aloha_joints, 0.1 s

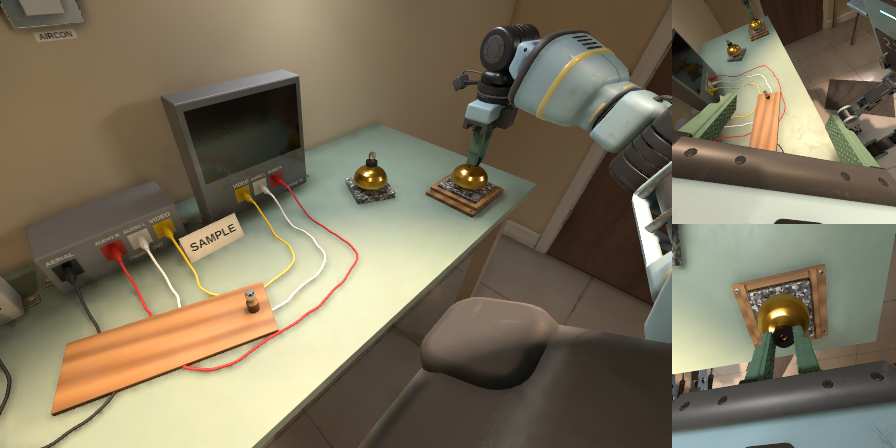R joints 111 83 -63 64 82 -103 161, 416 -714 898, -1 0 -100, -2 -100 0, 23. L joints 99 32 -28 106 115 -90 125, 452 90 1083, -17 -85 -51, -81 41 -42, 110. Torso joints 313. Base. Camera 202 -61 1223, 54 -55 -64, -72 -70 0
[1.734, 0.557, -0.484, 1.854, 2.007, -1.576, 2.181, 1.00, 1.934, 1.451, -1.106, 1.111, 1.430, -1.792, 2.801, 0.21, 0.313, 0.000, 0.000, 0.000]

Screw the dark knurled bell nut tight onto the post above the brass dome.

[1.734, 0.557, -0.484, 1.853, 2.007, -1.577, 2.180, 1.00, 1.932, 1.450, -1.106, 1.112, 1.431, -1.790, 2.812, 0.01, 0.313, 0.000, 0.000, 0.000]
